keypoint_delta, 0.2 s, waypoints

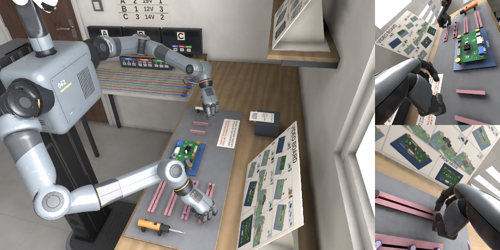R 3 825 539, 0 100 1, 85 1 -53, 0, tips 16 36 107, 25 55 109, 6 44 70, -13 40 62. L 51 740 1024, 0 100 0, -32 0 95, 16, tips 17 -23 108, 26 -69 109, 6 -44 75, -13 -40 66. Base. Camera 1653, -4 61 79, 100 6 0

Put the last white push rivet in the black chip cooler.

R499472505497500503505500498t502505497i499493497m500500497r500500497 L500500500501500496498500505t500499500i500500500m500500499r500500500 B500500500
